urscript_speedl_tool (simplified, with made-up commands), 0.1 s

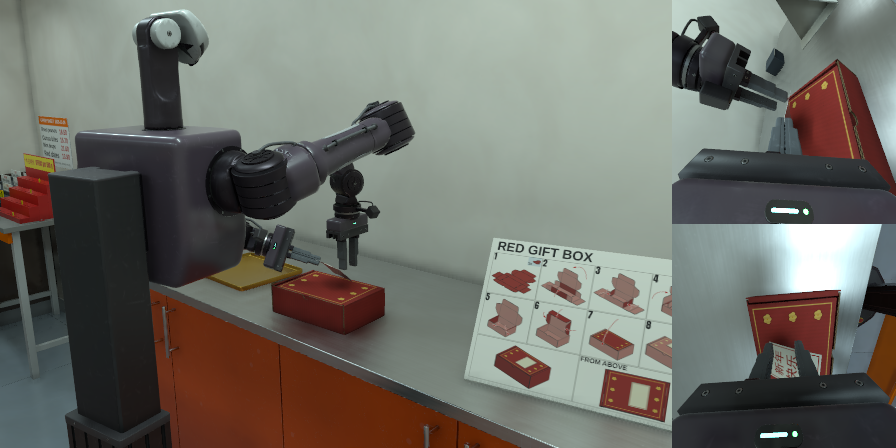R 20 476 1539, 0 100 -1, -65 0 -76, 30. L -63 471 1552, 94 32 -9, -33 87 -38, 0. Base. Camera 620, -1 24 97, 100 2 0

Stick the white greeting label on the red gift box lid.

right: speedl(in_tool([-0.005, 0.001, -0.001, 0.00, 0.00, 0.00]), a=5)
right: rq_move(186)
left: speedl(in_tool([-0.002, 0.000, -0.005, 0.00, 0.00, 0.00]), a=5)
left: rq_move(255)
set_base([0.000, 0.000, 0.00])
